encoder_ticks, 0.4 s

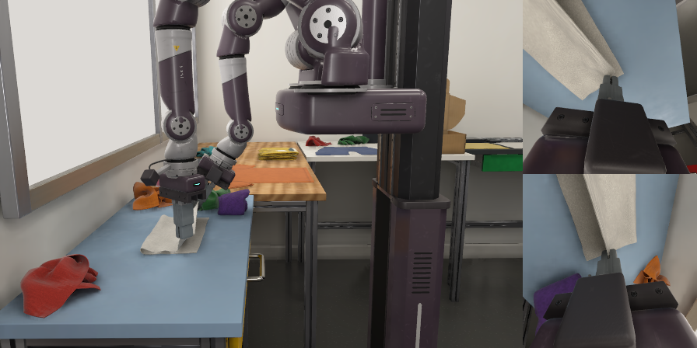R joints -16 15 95 75 6 -37 -84, 359 -119 840, 52 8 -85, 85 5 52, 2. L joints -15 42 42 96 32 0 -149, 350 113 843, -1 0 -100, -74 67 1, 2. Torso joints 815. Base. Camera 183 993 1136, 0 -98 -19, -100 0 -1
1867,2219,3134,2896,2117,1631,1088,2,1881,2525,2530,3143,2410,2046,352,2,815,0,0,2048

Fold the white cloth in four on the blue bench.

1868,2218,3134,2896,2116,1630,1088,3,1884,2525,2533,3141,2407,2045,350,3,815,0,0,2048
